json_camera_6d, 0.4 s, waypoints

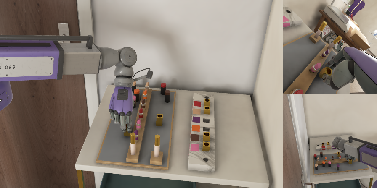R -48 108 1197, 0 83 55, -6 55 -83, 17, tips 15 30 122, 24 62 123, 6 63 123, -8 30 74, -17 31 65. Base. Camera 1619, 0 -83 -55
{"arm": {"position": [-0.048, 0.108, 1.197], "rotation": [0.998, 0.036, -0.053, -0.064, 0.551, -0.832], "gripper": 0.017, "thumb": [0.015, 0.030, 0.122], "index": [0.024, 0.062, 0.123], "middle": [0.006, 0.063, 0.123], "ring": [-0.008, 0.030, 0.074], "little": [-0.017, 0.031, 0.065]}, "base": [0.000, 0.000, 0.000]}

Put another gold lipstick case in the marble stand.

{"arm": {"position": [-0.035, 0.045, 1.158], "rotation": [0.999, -0.026, 0.044, 0.051, 0.551, -0.833], "gripper": 0.002, "thumb": [0.016, 0.046, 0.117], "index": [0.022, 0.055, 0.121], "middle": [0.006, 0.055, 0.120], "ring": [-0.008, 0.029, 0.068], "little": [-0.016, 0.030, 0.059]}, "base": [0.000, 0.000, 0.000]}
